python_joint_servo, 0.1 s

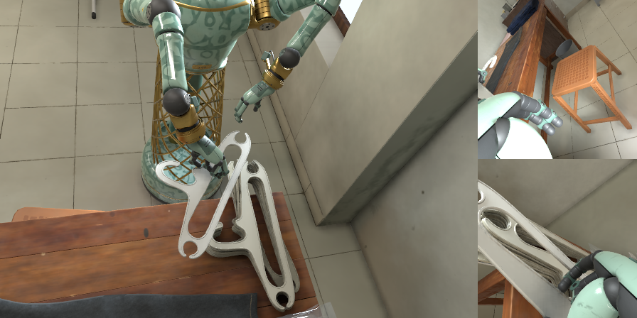R joints 128 -14 -8 63 53 -43 -74, 533 -57 107, 7 -7 -100, 65 76 0, 21, tips 13 16 91, 14 61 92, 5 38 52. L joints 153 33 14 138 -18 -4 -51, 311 107 58, 0 0 -100, -47 88 0, 55, tips 13 -6 105, 18 -73 105, 4 -73 105. Torso joints 540. Camera 995 -214 847, -53 26 -80, 22 96 17
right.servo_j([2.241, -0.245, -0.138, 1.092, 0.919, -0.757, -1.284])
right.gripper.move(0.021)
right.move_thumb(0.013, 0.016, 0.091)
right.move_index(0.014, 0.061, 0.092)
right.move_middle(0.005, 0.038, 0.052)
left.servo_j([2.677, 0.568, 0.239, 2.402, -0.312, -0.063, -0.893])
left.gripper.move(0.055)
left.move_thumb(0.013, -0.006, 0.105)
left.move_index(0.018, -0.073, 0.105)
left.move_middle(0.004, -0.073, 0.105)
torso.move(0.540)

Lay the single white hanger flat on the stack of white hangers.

right.servo_j([2.195, -0.253, -0.037, 0.997, 0.828, -0.795, -1.314])
right.gripper.move(0.006)
right.move_thumb(0.014, 0.026, 0.088)
right.move_index(0.016, 0.051, 0.088)
left.servo_j([2.617, 0.630, 0.311, 2.338, -0.374, -0.198, -0.972])
left.move_thumb(0.013, -0.005, 0.105)
left.move_index(0.018, -0.074, 0.106)
